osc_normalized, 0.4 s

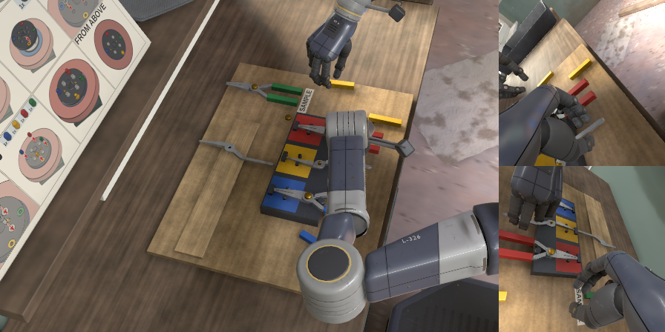R 484 -233 101, 0 0 -100, 48 88 -1, 19, tips 15 30 125, 23 64 126, 6 64 125, -10 40 66, -21 39 59. L 388 -60 50, 6 0 -100, 2 100 1, 18, tips 15 -30 125, 23 -63 125, 7 -63 126, -10 -40 66, -21 -39 59. Base. Camera 267 815 1094, 24 -59 -77, -95 -32 -5

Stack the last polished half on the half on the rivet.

[0.254, 0.453, -0.016, 0.005, -0.005, 0.273, 0.61, 0.000, 0.000, 0.000, 0.000, 0.000, 0.000, 0.000, 0.000, 0.000, 0.000, 0.000, 0.000, 0.000, 0.000, 0.000, 0.023, 0.128, 0.318, 0.002, 0.015, 0.001, 0.63, 0.000, 0.000, 0.000, 0.000, 0.000, 0.000, 0.000, 0.000, 0.000, 0.000, 0.000, 0.000, 0.000, 0.000, 0.000, 0.000, 0.000, 0.000]
